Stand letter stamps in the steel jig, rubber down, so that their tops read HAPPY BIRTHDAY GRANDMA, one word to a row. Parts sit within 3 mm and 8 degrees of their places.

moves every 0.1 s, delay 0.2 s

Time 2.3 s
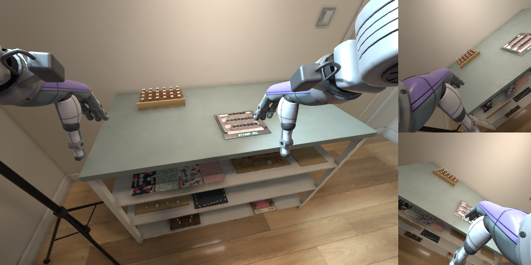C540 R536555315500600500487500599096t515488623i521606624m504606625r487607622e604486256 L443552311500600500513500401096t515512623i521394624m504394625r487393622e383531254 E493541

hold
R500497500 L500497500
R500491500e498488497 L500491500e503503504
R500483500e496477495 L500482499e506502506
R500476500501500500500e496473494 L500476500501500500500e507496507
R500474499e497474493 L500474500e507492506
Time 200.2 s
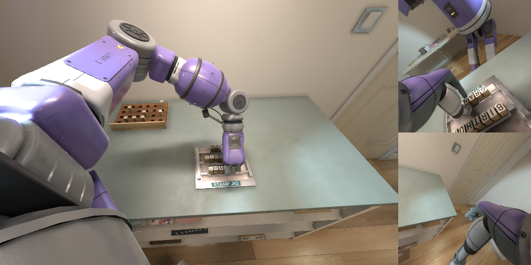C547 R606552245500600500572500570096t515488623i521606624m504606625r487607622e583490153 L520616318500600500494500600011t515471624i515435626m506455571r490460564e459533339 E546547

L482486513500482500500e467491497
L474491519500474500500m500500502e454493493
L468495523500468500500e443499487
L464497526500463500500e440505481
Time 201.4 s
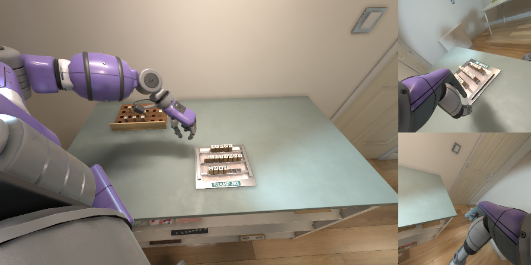C547 R606553245500600500572500570096t515488623i521606624m504606625r487607622e583490153 L480608348500600500400500507010t515471624i515435626m507457574r490460566e401534312 E546547

L461500529501459500500e481501473
L462500528500460500500e486498478
L462500528500461500500e491496485
L462500529500460501500e492499487
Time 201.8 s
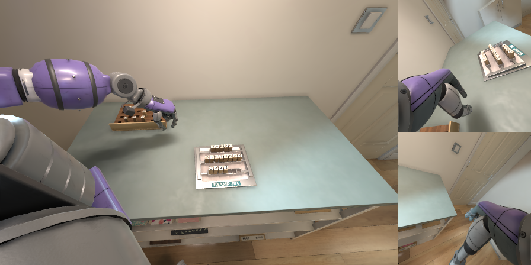C547 R606553245500600500572500570096t515488623i521606624m504606625r487607622e583490154 L463608360500600500414500449010t515471624i515435626m507457574r490460566e393534301 E546547

L462502529500460501500e496504493
L461505530500459500500e498507498
L463508528501461500500e501508503
Re501502500 L467511526501464501500e505509507
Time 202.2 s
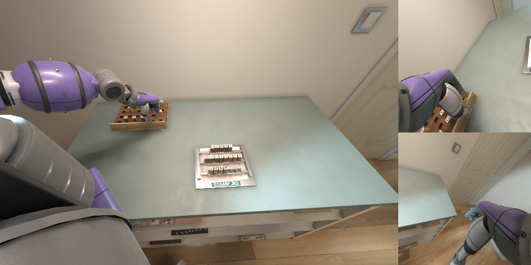C547 R606552245500600500572500570096t515488623i521606624m504606625r487607622e583490153 L446609373501600499458500409010t515471624i515435626m507457574r490460566e391535297 E546547

L474511521500471501500e506508509
L481509516500480501500
L488508510500487501500
L495504505500493501500
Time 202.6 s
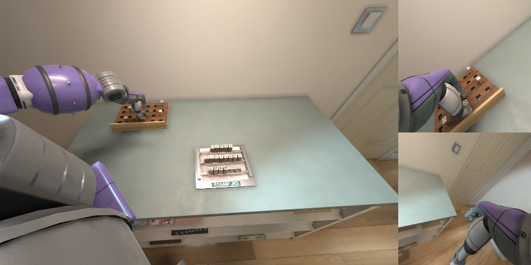C547 R606553245500600500572500570096t515488623i521606624m504606625r487607622e583490153 L434614382501600500500500400010t515471624i515435626m507457574r490460566e393538300 E546547

L498501502
hold
hold
hold
hold
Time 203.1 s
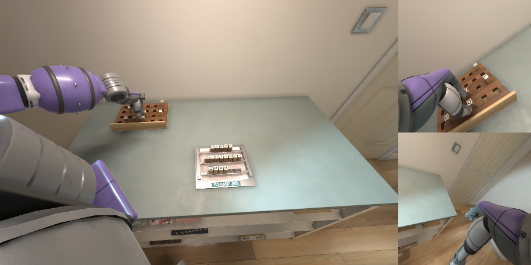C547 R606553245500600500572500570096t515488623i521606624m504606625r487607622e583490153 L433615383500600500507500400010t515471624i515435626m507457574r490460566e394538301 E546547

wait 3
L501506501
L501511501
L500511501
L500509501t500497500i500504500
L500506500t500495500i500506500
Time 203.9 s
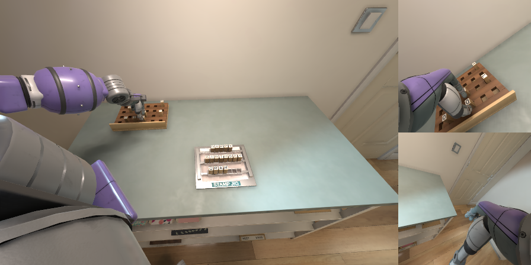C547 R606553245500600500572500570096t515488623i521606624m504606625r487607622e583490153 L433618383500600500507500400010t515471624i515435626m507457574r490460566e395538303 E546547

Lt500495500i500506500
Lt500497500i500503500
Lt501496499i501506498m500500499
Lt501492497i502510496m500500497r500500497
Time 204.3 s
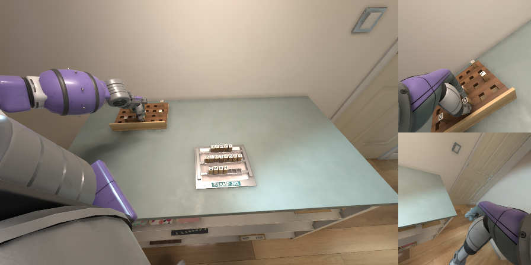C547 R606553245500600500572500570096t515488623i521606624m504606625r487607622e583490153 L433620384500600500507500400004t515467625i515440626m507457574r490460566e395538304 E546547

L500499500
L500492500t500491497m500500497r500500497
L500484500i501507498m500500497r500500497
L501475500t501491498m500500497r500500497
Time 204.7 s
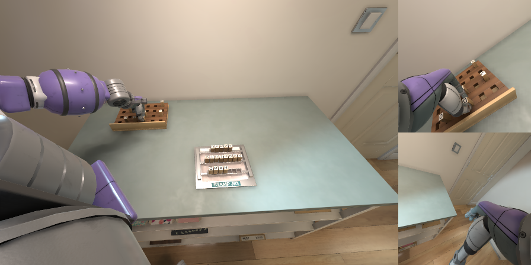C547 R606553245500600500572500570096t515488623i521606624m504606625r487607622e583490153 L433620384500600500507500400002t515467624i516442625m507457572r490460564e395538304 E546547

L502470499500501500500m500500497
L507473495500507500500i501508498m500500497r500499497
L514481490500514500500
L522489484500522500500m500500497r500499497
